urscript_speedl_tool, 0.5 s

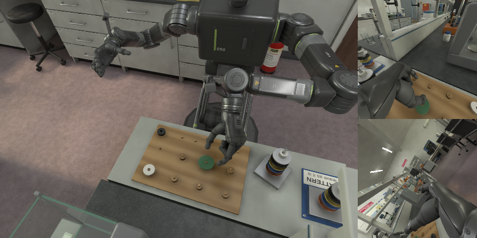R -253 469 643, 64 -15 -75, -76 -2 -65, 96, tips 15 -12 123, 21 106 124, 4 106 125, -13 107 122, -28 104 102. L 76 593 330, -51 81 -28, -46 1 89, 31, tips 15 -14 124, 15 -78 125, 7 -43 74, -10 -40 66, -22 -39 59. Base. Camera 1513, -4 78 62, 100 5 0

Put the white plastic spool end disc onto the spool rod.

speedl(in_tool([0.000, 0.000, 0.000, 0.00, 0.00, 0.00]), a=5) # right
rq_move(0) # right
set_thumb([0.000, 0.000, 0.000]) # right
set_index([0.000, 0.000, 0.000]) # right
set_middle([0.000, 0.000, 0.000]) # right
set_ring([0.000, 0.000, 0.000]) # right
set_little([0.000, 0.000, 0.000]) # right
speedl(in_tool([0.112, 0.099, 0.162, -0.19, 0.03, 0.24]), a=5) # left
rq_move(171) # left
set_thumb([0.000, 0.000, 0.000]) # left
set_index([0.000, 0.000, 0.000]) # left
set_middle([0.000, 0.000, 0.000]) # left
set_ring([0.000, 0.000, 0.000]) # left
set_little([0.000, 0.000, 0.000]) # left
set_base([0.000, 0.000, 0.000])
